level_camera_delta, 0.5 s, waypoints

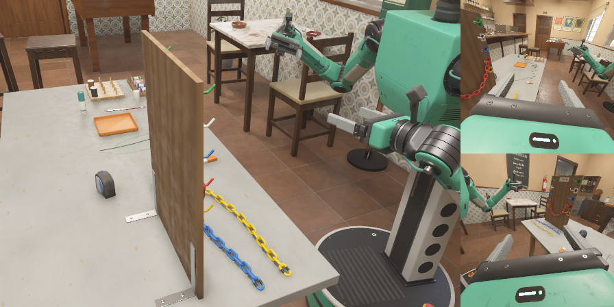R 208 398 1418, -13 7 -99, -95 -28 11, 109. L 272 351 773, -58 7 81, 82 9 57, 96. Base. Camera 713, 2 51 86, 100 -4 0

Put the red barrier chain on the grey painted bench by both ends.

R401500325501539465446 L423517463510449474459 B500500500
